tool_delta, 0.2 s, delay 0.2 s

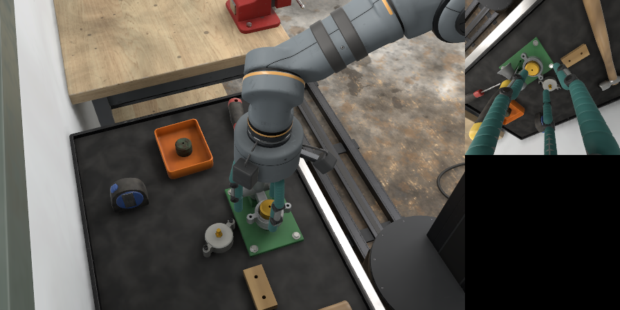R 36 704 445, -3 100 -1, 44 0 -90, 66. Base. Camera 1775, -2 78 62, 100 2 0

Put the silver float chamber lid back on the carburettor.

R439478531502492458500 B500500500
